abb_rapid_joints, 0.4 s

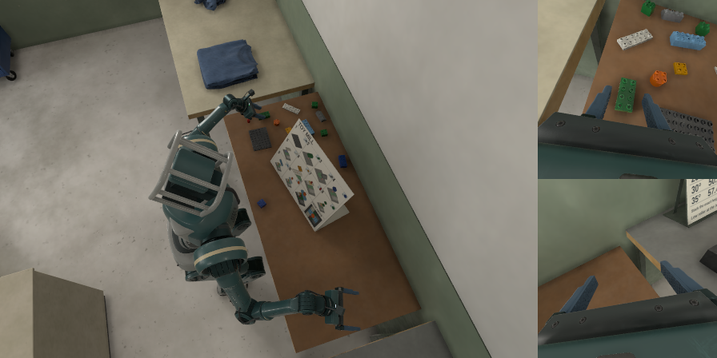R joints 2 27 33 124 -157 76 6, 455 -504 189, 81 -33 -48, -37 -93 1, 110. L joints -15 36 39 102 -123 67 -23, 410 549 44, 71 1 -71, 1 -100 0, 54. Torso joints 355. Base. Camera 147 -514 1503, 12 42 -90, 95 -30 -2
T_ROB_R: MoveAbsJ [2.3,26.7,33.2,124.4,-156.8,76.3,5.6], vmax, fine, tool0;
T_ROB_R: g_MoveTo 110.0;
T_ROB_L: MoveAbsJ [-15.0,36.0,39.0,102.1,-123.2,66.9,-23.3], vmax, fine, tool0;
T_ROB_L: g_MoveTo 54.0;
Set_torso [355.2];
Set_base [0.0,0.0,0.0];

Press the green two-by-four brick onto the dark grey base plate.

T_ROB_L: MoveAbsJ [-12.5,35.8,35.6,98.0,-124.4,63.9,-24.6], vmax, fine, tool0;
Set_base [-0.1,0.2,0.0];
